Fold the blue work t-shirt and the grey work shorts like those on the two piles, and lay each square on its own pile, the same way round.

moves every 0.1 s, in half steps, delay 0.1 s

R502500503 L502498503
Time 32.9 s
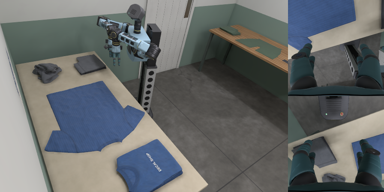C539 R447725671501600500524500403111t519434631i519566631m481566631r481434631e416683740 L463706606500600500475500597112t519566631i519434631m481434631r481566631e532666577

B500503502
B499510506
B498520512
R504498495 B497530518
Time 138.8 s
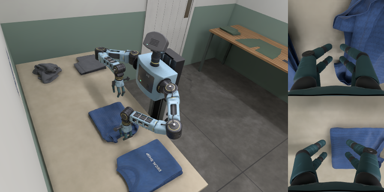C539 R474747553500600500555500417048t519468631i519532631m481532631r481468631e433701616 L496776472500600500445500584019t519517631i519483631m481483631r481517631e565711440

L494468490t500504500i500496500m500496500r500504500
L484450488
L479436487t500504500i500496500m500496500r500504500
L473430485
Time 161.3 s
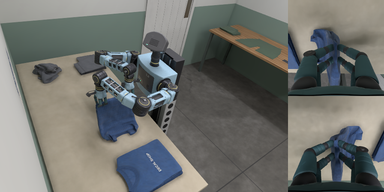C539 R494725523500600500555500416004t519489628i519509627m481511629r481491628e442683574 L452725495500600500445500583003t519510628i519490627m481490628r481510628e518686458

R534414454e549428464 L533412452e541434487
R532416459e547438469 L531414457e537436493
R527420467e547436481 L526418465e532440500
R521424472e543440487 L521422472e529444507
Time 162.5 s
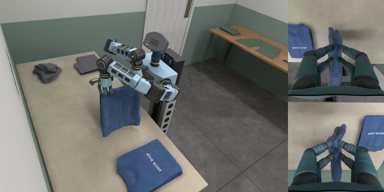C539 R503692509500600500555500417004t519489628i519509627m481511629r481491628e460659568 L460692481500600500445500583003t519510628i519490627m481490628r481510628e529662460

hold
hold
hold
hold
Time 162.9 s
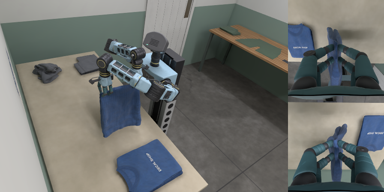C539 R503691509500600500555500417004t519489628i519509627m481511629r481491628e461659568 L460691480500600500445500583003t519510628i519490627m481490628r481510628e530661461

hold
R499500503 L500498504
R497500504
hold
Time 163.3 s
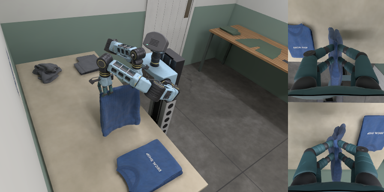C539 R503691509500600500555500417004t519489628i519509627m481511629r481491628e460659568 L460691481500600500445500583003t519510628i519490627m481490628r481510628e530661461

L500500504
hold
hold
hold
hold
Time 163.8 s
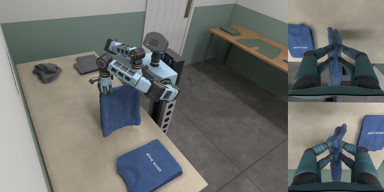C539 R503691509500600500555500417004t519489628i519509627m481511629r481491628e460659568 L460691481500600500445500583003t519510628i519490627m481490628r481510628e529661461

hold
hold
hold
R492496507501496502500 L497496499501496502500
R483496510501490502500e495492512 L493494492501490502500
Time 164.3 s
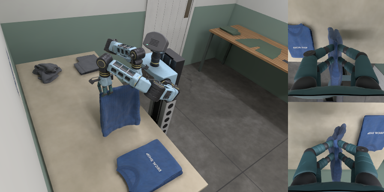C539 R502691509500600500555500417004t519489628i519509627m481511629r481491628e460659568 L460691481500600500444500583003t519510628i519490627m481490628r481510628e529661461

R467492511504482503500e492486523 L487492484504482503500
R455490514504476503500e492482527 L482490480504476503500
R446488514505472504500e491482530 L478488478504472503500
R442488514505470504500e489488526 L477488474503470505500
